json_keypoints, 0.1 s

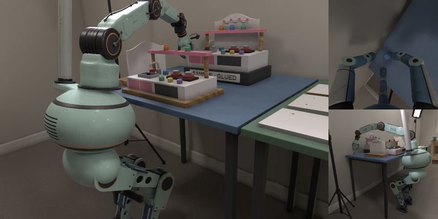R 731 241 843, 43 6 -90, -90 -4 -44, 41, tips 0 -28 146, 24 14 146, -25 14 146. Base. Camera -538 -884 1060, 63 70 -32, 72 -69 -7
{"arm": {"points": [678.8, 233.6, 950.8, 758.1, 242.0, 856.1, 703.6, 239.7, 829.7], "thumb": [0.0, -28.1, 146.1], "index": [24.0, 14.4, 146.4], "middle": [-24.9, 14.4, 146.0]}, "base": [0.0, 0.0, 0.000]}

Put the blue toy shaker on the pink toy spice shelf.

{"arm": {"points": [687.1, 241.8, 929.6, 768.2, 253.3, 836.9, 714.8, 246.0, 809.1], "thumb": [0.0, -28.9, 146.1], "index": [23.9, 14.4, 146.3], "middle": [-24.7, 14.3, 146.0]}, "base": [-0.1, 0.0, 0.000]}
